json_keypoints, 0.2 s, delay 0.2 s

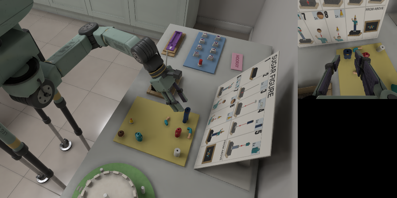R 717 209 106, 63 -9 -77, -15 -99 0, 42. Base. Camera 806 -278 758, -25 56 -79, 92 39 -2
{"arm": {"points": [640.6, 220.3, 197.9, 721.2, 239.6, 105.8, 712.0, 178.7, 105.6]}, "base": [0.0, 0.0, 0.000]}

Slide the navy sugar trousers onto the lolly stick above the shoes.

{"arm": {"points": [666.5, 214.0, 164.8, 746.8, 233.9, 72.6, 738.2, 172.9, 72.5]}}
